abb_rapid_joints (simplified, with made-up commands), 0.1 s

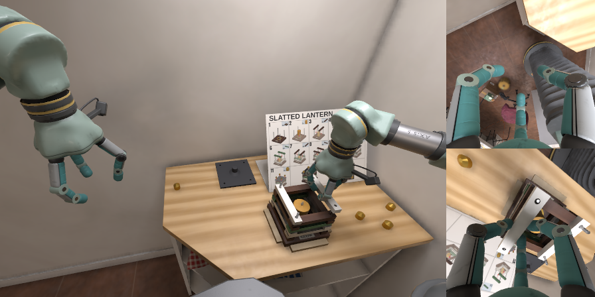R joints 76 84 -74 118 -127 113 97, 359 -448 147, 0 0 -100, 17 99 0, 26, tips 0 -23 146, 16 11 145, -16 11 145. L joints 113 29 -91 103 -107 118 -55, 451 108 316, 0 0 -100, 0 -100 0, 63, tips 0 40 147, 35 -20 147, -35 -20 147. Torso joints 378. Base. Camera 106 -33 606, 74 -29 -61, -36 -93 0
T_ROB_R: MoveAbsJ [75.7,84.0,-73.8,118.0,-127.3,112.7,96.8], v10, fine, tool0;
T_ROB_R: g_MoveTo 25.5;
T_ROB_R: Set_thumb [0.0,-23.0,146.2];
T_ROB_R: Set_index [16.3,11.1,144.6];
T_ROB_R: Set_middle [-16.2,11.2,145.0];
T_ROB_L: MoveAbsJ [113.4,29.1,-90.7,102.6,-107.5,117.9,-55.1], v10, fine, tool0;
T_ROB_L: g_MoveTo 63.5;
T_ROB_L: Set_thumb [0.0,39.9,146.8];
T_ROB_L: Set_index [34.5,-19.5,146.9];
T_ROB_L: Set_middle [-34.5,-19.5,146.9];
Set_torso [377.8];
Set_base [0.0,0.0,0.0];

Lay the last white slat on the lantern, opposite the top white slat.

T_ROB_R: MoveAbsJ [75.4,84.1,-73.9,118.0,-127.2,112.2,97.0], v30, fine, tool0;
T_ROB_R: g_MoveTo 10.8;
T_ROB_R: Set_thumb [0.0,-17.5,144.3];
T_ROB_R: Set_index [15.0,7.5,143.6];
T_ROB_R: Set_middle [-14.2,7.4,143.8];
T_ROB_L: g_MoveTo 63.7;
T_ROB_L: Set_thumb [0.0,40.7,146.9];
T_ROB_L: Set_index [34.9,-19.6,147.0];
T_ROB_L: Set_middle [-34.9,-19.6,147.0];
